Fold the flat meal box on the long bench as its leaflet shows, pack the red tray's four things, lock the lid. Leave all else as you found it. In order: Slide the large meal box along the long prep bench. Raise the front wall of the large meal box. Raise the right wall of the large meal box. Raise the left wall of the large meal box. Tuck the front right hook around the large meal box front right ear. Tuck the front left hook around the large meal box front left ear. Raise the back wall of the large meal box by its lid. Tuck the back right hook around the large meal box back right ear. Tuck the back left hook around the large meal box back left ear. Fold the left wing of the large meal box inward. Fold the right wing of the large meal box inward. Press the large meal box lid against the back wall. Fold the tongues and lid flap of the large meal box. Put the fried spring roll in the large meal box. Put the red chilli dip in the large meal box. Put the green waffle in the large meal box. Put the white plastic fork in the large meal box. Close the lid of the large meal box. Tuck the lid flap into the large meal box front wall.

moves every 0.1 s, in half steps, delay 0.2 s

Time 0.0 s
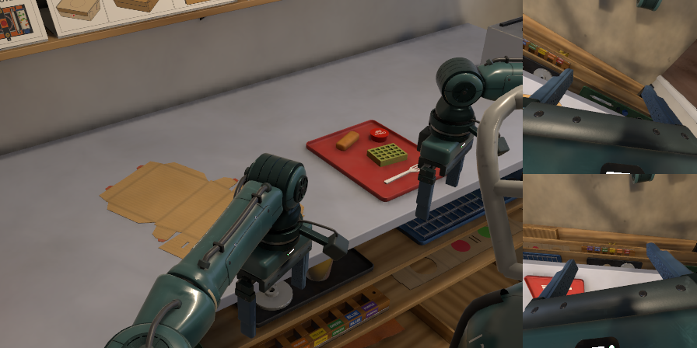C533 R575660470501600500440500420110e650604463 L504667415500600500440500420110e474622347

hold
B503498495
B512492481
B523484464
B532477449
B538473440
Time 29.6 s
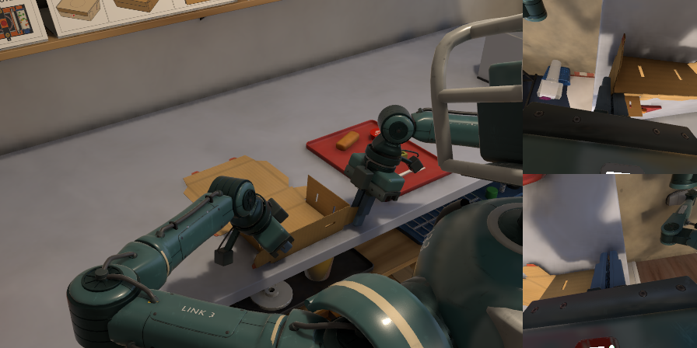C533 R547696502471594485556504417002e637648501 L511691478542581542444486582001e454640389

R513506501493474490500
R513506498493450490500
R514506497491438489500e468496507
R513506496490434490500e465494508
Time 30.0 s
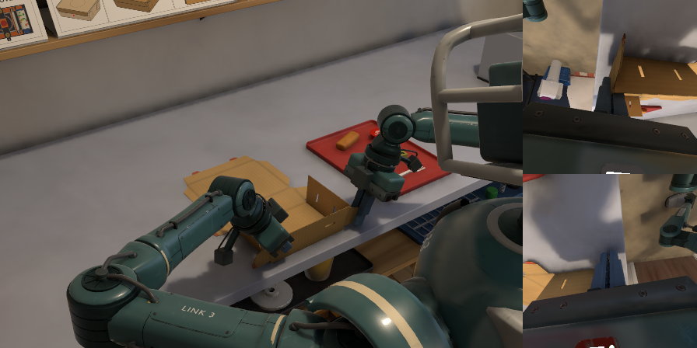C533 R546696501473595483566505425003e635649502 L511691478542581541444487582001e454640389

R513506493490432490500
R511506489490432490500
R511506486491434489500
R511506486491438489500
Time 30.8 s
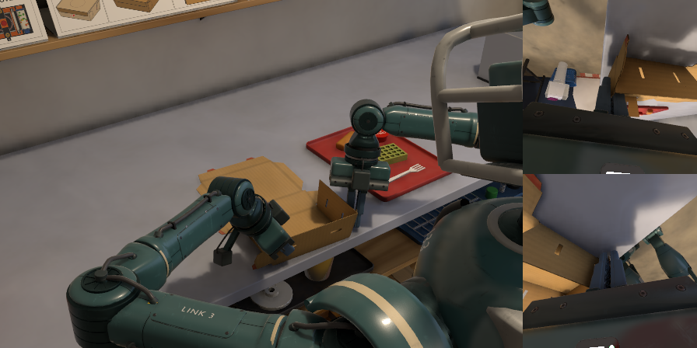C533 R545696499493596472600506494004e623648503 L512691476544581539448488585001e454641389

R520508505493554487500e524496498
R517510505496558487500e528496497
R514510508498560487500e525496497
R513510510498562487500
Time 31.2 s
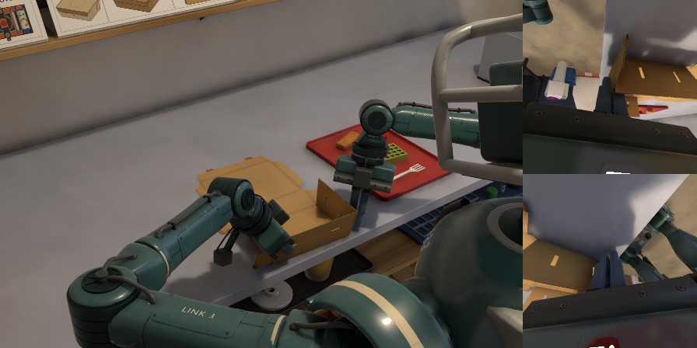C533 R547696500482594471592505461004e631649502 L512691477544580540448487584001e454641388

R511510508497564486500
R511508508497560486500
R510508507497538486500
R509508506497510489500
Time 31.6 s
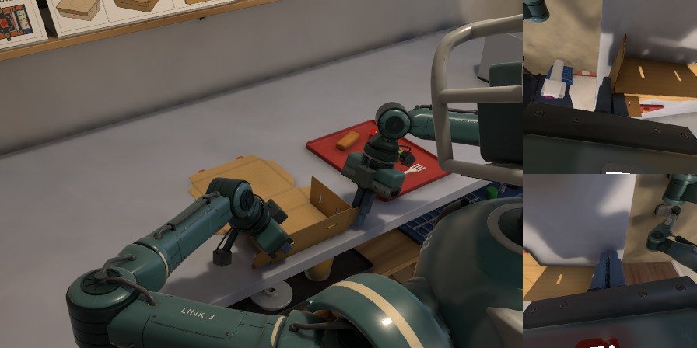C533 R547696501471594480564504423003e638648501 L511691478543580542445486583001e453641388

R509508503497478489500
R510508498497452489500
R510508496496438487500
R511506494496434487500e458494509
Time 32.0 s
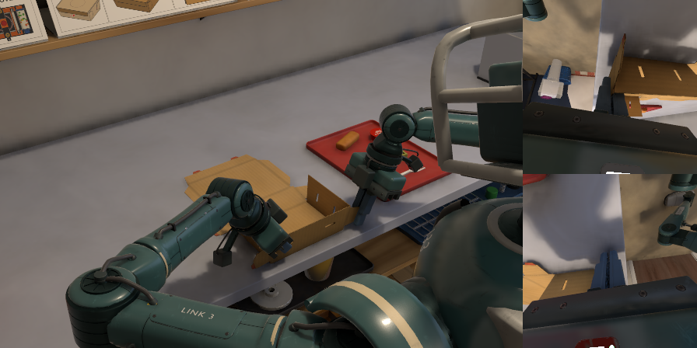C533 R547696502472594481566505425002e636649502 L510691478542580542445486582001e453641388

R510506490494434489500e459494508
R510506487493434490500e458498506
R510506484491434489500e456500505
R510506484491436489500e458500503
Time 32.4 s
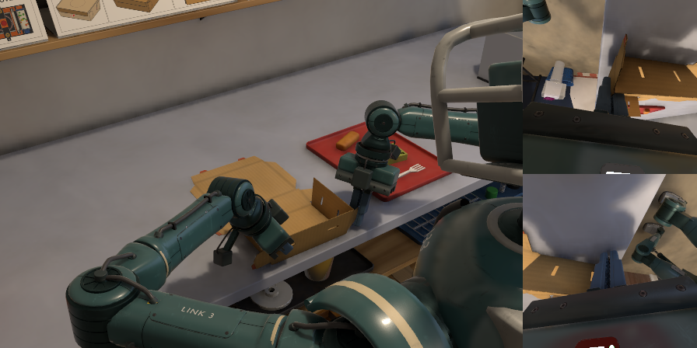C533 R546696501484596475592505462004e628648503 L511691477543581540447487584001e454641389

R511508489491458489500
R513508490491482489510
hold
hold
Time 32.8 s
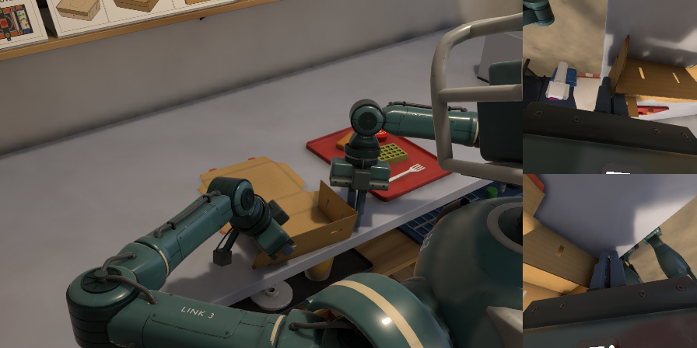C533 R546696500493596472600505494004e624648503 L512691476544581538449488585001e454641388

hold
R504502496496500496500
R516502501497522497500
R527500507496544499496
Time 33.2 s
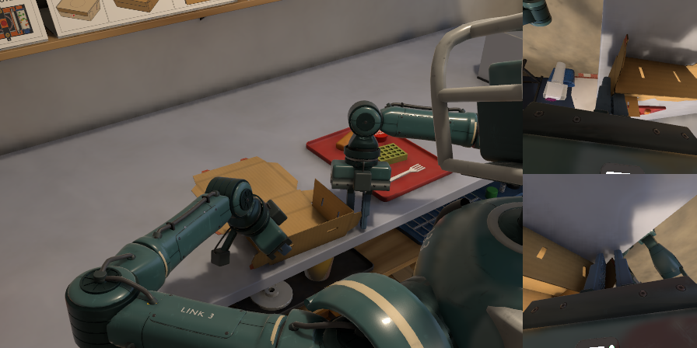C533 R547697499498595470600501496016e623648503 L510691477543581540447487584001e453641388

R533500507494554500500
R523498503492558506497
R516498498489558509500
R511498497490546510500
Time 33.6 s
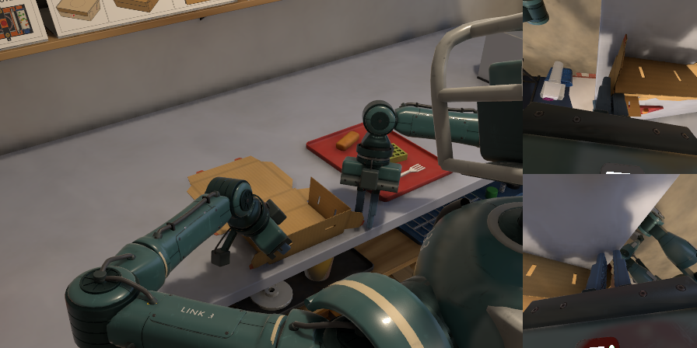C533 R552697500487594469593501463008e635649502 L510691477542581541446486583001e453640388

R504500499494522506500
hold
hold
hold
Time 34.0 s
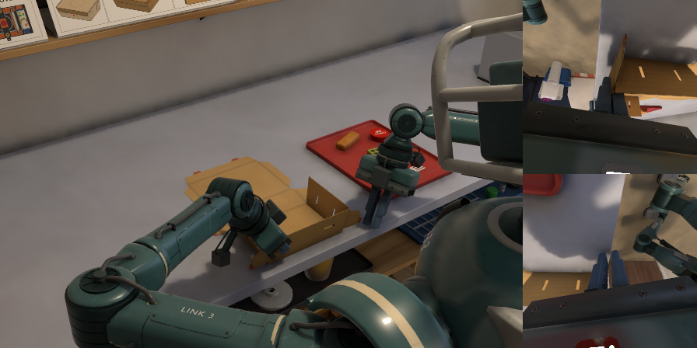C533 R554697500474591469579502439008e642650500 L510691477541581542445485582001e453640388

R500500500500500500500 L500500500500500500500
hold
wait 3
R504500499493526507503
R510498496487552513492
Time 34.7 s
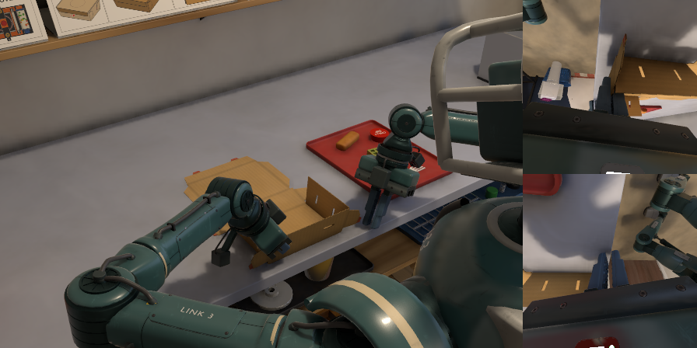C533 R554697500474591469580502439008e642650500 L510691478541581542445485582001e453640388

R514496494485562516500
R511496494486556514500
R507498496490534510500
hold
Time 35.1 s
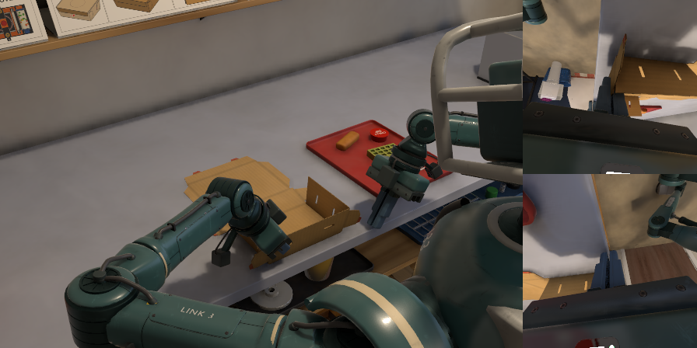C533 R557696499455586474552501414000e655650494 L510691478541581542445485582001e453640388

hold
hold
R483506517512492473514
R469510531523486450512
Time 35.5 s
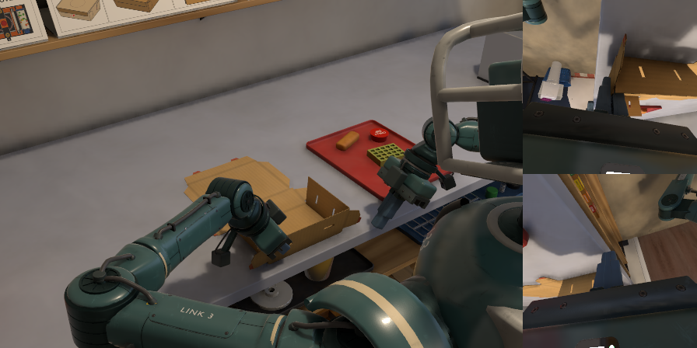C533 R557696499451583476543500410000e657649493 L510691477541581542445485582001e453640388

R463504517519488463500e406488539
R469496498508490486500
R483496495
R494500497500498500488
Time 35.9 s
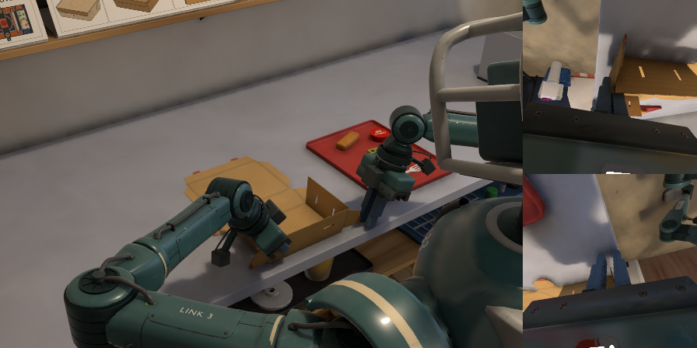C533 R551697502473595484550499414012e639648501 L510691477541581542445485582001e453640388

hold
hold
hold
hold
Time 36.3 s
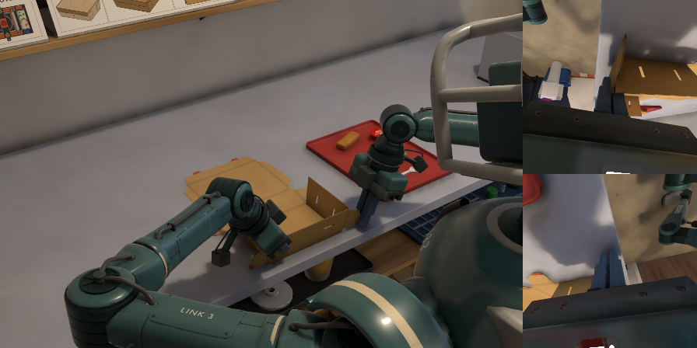C533 R549697502474595484552500414001e638648501 L510691477541581541445486582001e453640388

hold
R501500496496496499500
R501500496496482499500
R501500496496468499500
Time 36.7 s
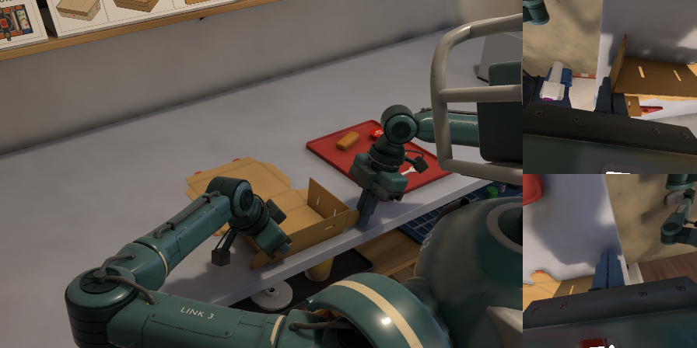C533 R549697502473595485552501414001e639648501 L510691477542581541445487583001e453640388

R499502496496460499500
R500502494496458499500
R500500494496458499500
R500500494494458497500
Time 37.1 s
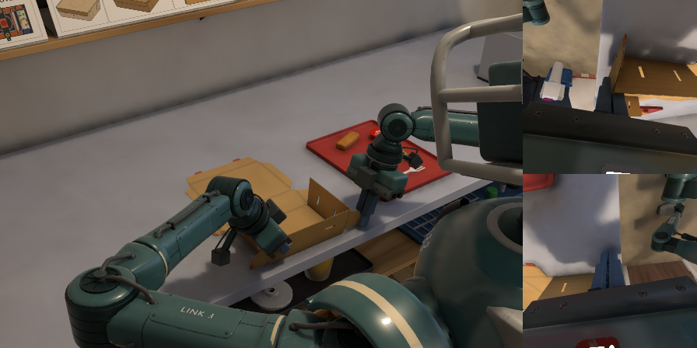C533 R549697502477595480570501429002e636649502 L510691477542582540446487583001e453640388

R500500492494452497500
R498500490497448497500
R496500490497446497500
R496500490494450497500
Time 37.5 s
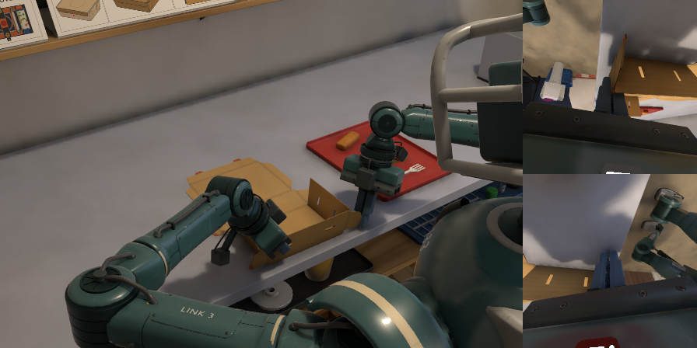C533 R549697501486595473590501455003e630649502 L510691477542581540446487583001e453640388

R496500493496468499500e473492505
hold
R499500496
hold
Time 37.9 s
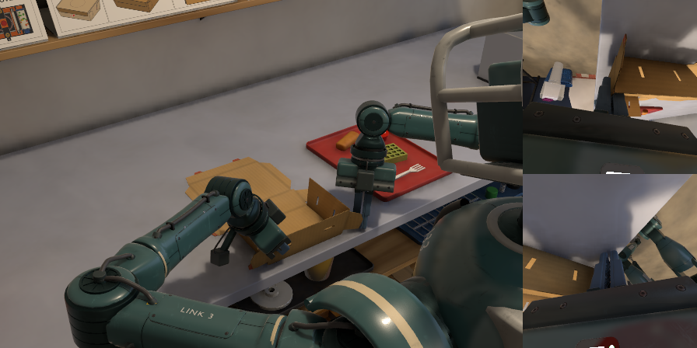C533 R549697500494595470598501483003e626648503 L509691477542581541445487583001e453640388

hold
R499500496497500497511
hold
hold
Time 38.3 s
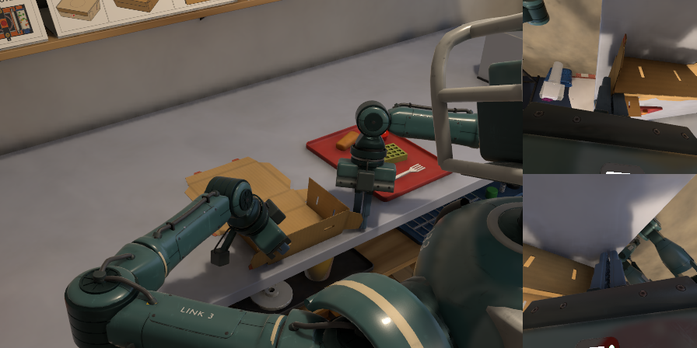C533 R549697500494595470598501483003e626648503 L509691477542581541445487583001e453640388

hold
R500498503499502499500
R511498508500522500500
R521498515499542501500
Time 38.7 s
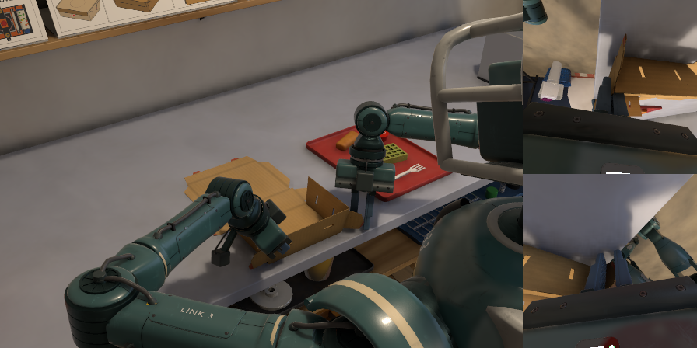C533 R549697499495595469598500483014e626648503 L510691478541581542445485582001e453640388

R524498515493548504500
R519498510489548509500
R516498504486548511500
R511500500482546516500
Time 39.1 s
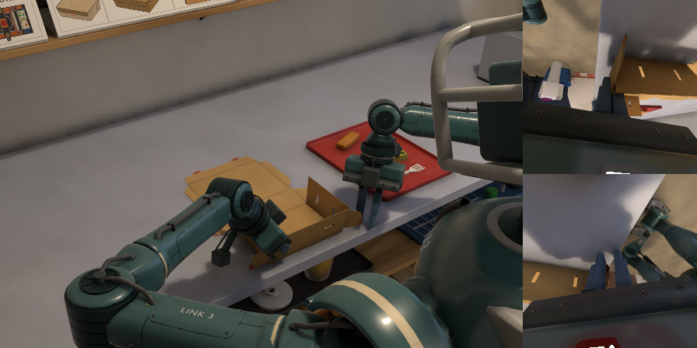C533 R553697502484594469589500454014e636649501 L510691477541581542445485582001e453640388

R508500500480544517500
R508498500482542516500
R504498499487526510500
R501500499
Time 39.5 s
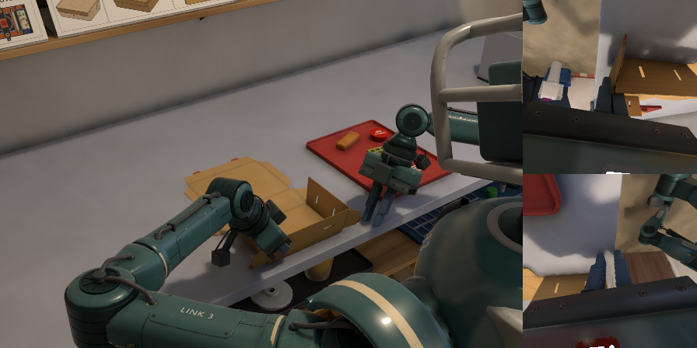C533 R555696502462586466567500426014e649651497 L510691477541581542445485582001e453640388

hold
hold
R491502497500492500486
R484502496500486500500
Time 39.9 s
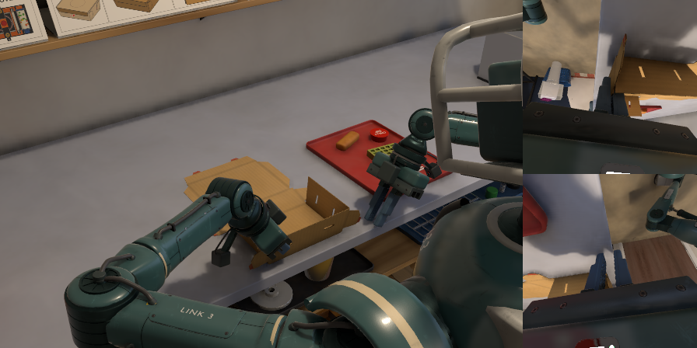C533 R556696502457584466562499421014e650651496 L510691477541581542445485582001e453640388

R489502497500488500500
R496500499
hold
hold
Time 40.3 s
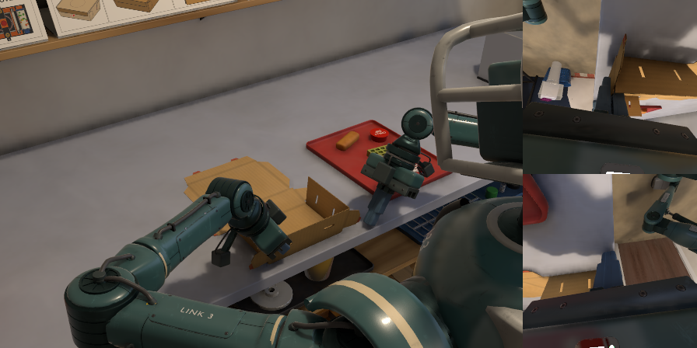C533 R554697501460584463567499426000e647652498 L510691477541581542445485582001e453640388

R492498503
R482496504
R477496506
R479496505
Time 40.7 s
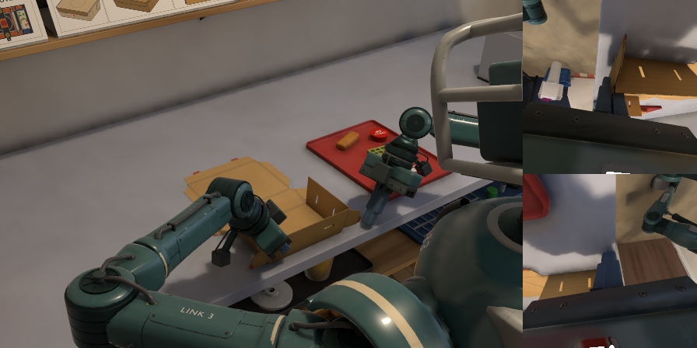C533 R552696502460584463567499426000e645652498 L510691477541581542445485582001e453640388

R484498502
R494500500500496500500e490494504
R497500494500484500500
R496500490501472501500
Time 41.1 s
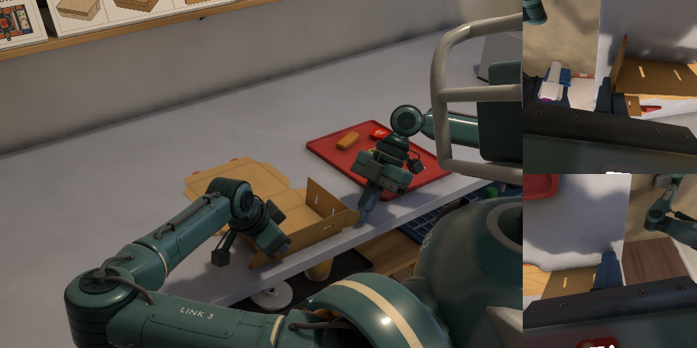C533 R549696502461584462568499427000e641652499 L509691477541581542445485582001e453640388

R497500486500464500500
R500500480500462500500
R497500480500470500500
R493500485500480500500
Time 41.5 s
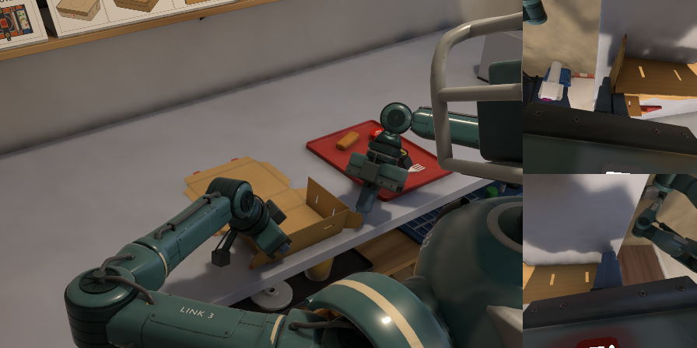C533 R548696499471584454584500446000e635653501 L510691477541581542445485582001e453640388

R494500492500488500500
R501500499500498500500
R516502515500510500500
R530502526500518500500
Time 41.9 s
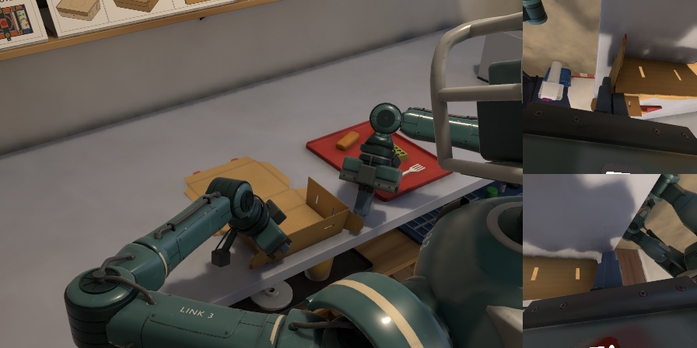C533 R548696497476584451589500455000e633653501 L510691477541581542445485582001e453640388

R534502511500524500500
R531502485500526500500
R524504464500524500500
R516504457500520500500e545490485
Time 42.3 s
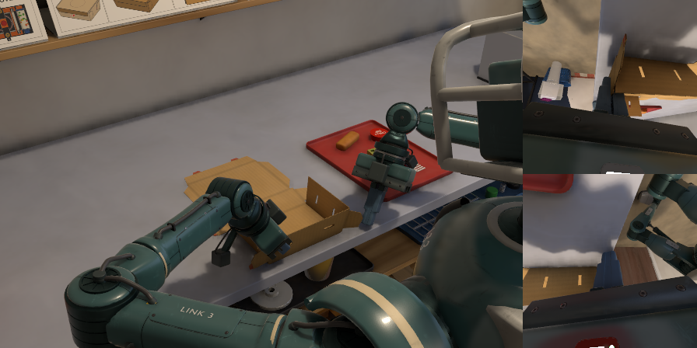C533 R554696499468584456580500441000e643653499 L510691478541581542445485582001e453640388

R508502472
R501500490
hold
R500500500
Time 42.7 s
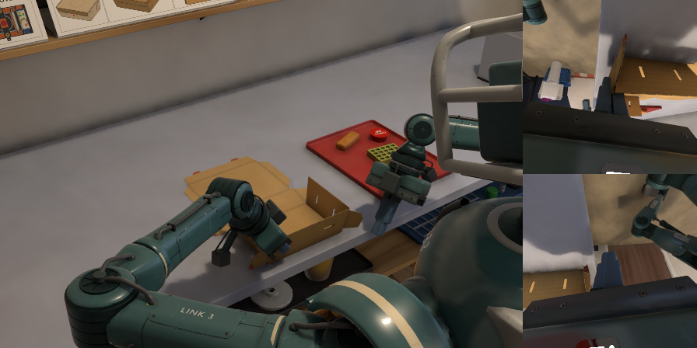C533 R556696493464584459575500434000e649651497 L510691477541581542445485582001e453640388

hold
hold
R501500501
hold
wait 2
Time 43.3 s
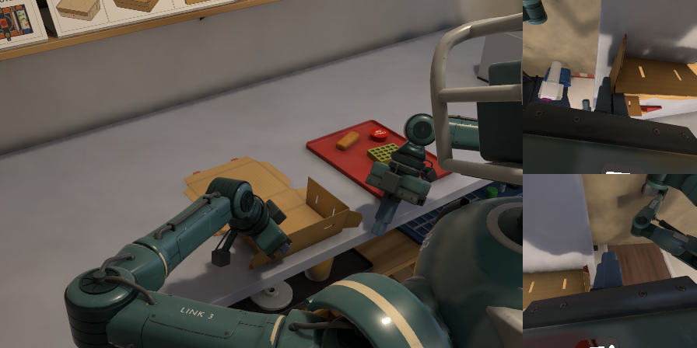C533 R557696493464584459575500434000e649651497 L510691477541581542445485582001e453640388

R477494509500512500500
R459490519500522500500
R461490529500522500500
R468492536500520500500
R465492530500512500500
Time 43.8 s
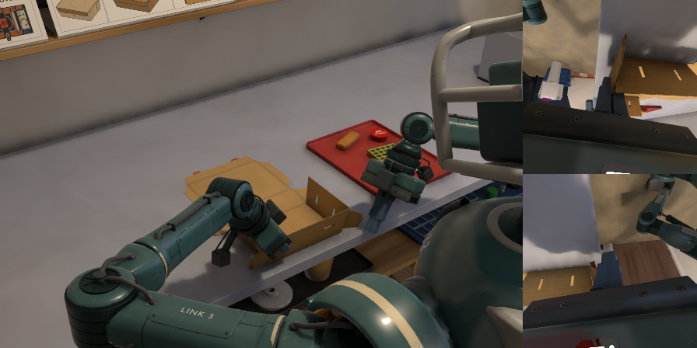C533 R551695496460584463568499426000e645652498 L510691477541581542445485582001e453640388

R463492520
R469494512
R476494505
R482496502
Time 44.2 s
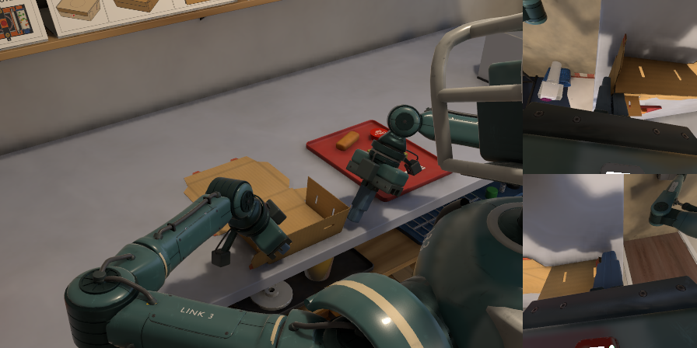C533 R543693501458584465562499422000e638652500 L509691478541581542445485582001e453640388

R487498499
R493500499
hold
hold
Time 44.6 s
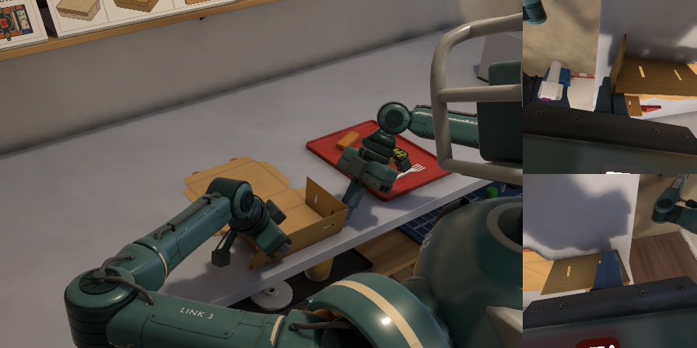C533 R540693502458584466562499422000e635652501 L509691477541581542445485582001e453640388

hold
R513484504503502503510
R524468507506504503517
R515444490513510507500
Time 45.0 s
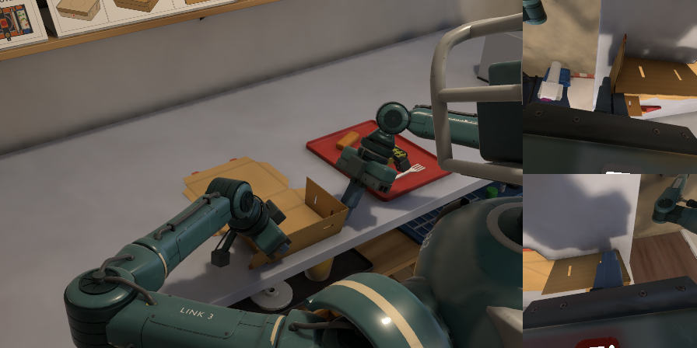C533 R541691502457584467562500421000e637652501 L509691477541581542445485582001e453640388

R495434468520514511514e535468495
R475466454514510508500
R461512454506504503493
R457542467
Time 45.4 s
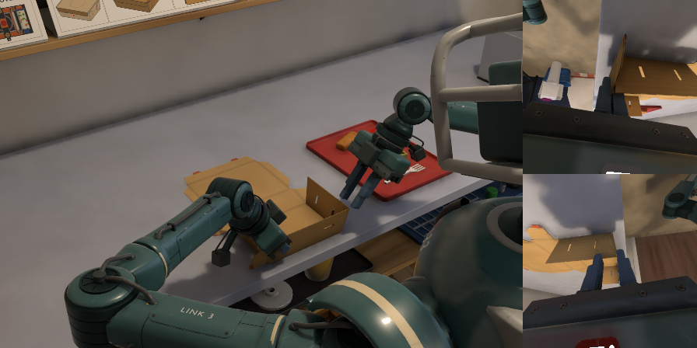C533 R541681496450584480555513417022e642647500 L510691477541581542445485582001e453640388

R463552481501500501496
R473546490
R482534493
R490516499
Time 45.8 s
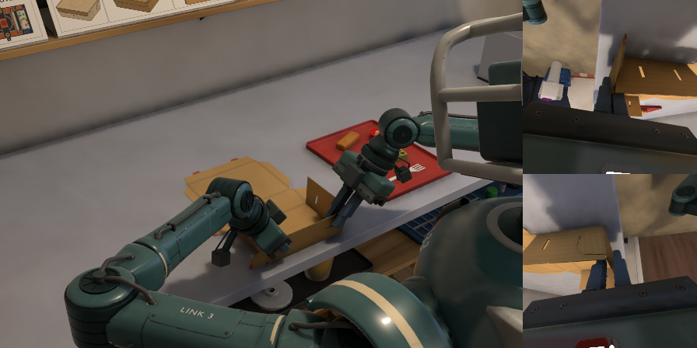C533 R533691491449584481554514417012e636651501 L510691477541581542445485582001e453640388

R497504500
hold
R500500500500500500488
hold
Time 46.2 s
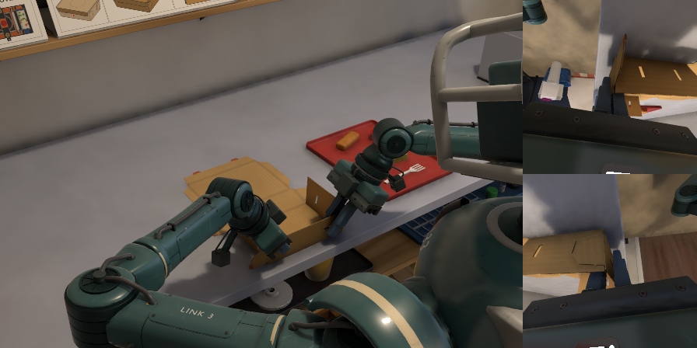C533 R532693490449584481554514417012e634653501 L510691477541581542445485582001e453640388

hold
hold
R500500500
hold
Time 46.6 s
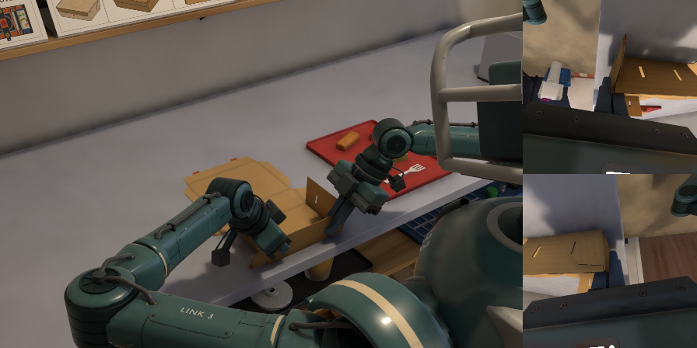C533 R532693490449584481554514417001e634653501 L510691478541581542445485582001e453640388

L500500500500500500515
L499500499
L496494496500500500512
L484474485
L474452475
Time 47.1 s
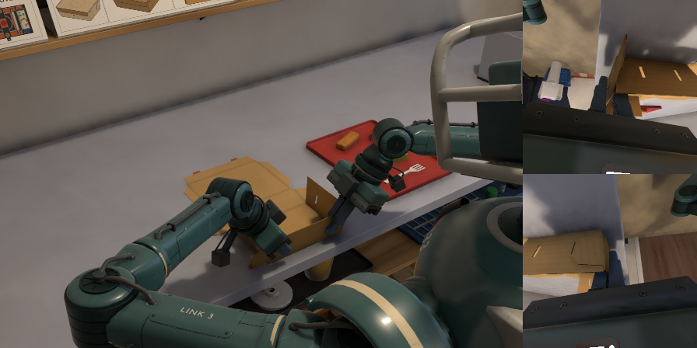C533 R532693490449584481554514417001e634653501 L509691477541581542445485582018e453640387

L471446472
L473452471497500500496
L463480458490506496500
L453512443483512495494e490500456
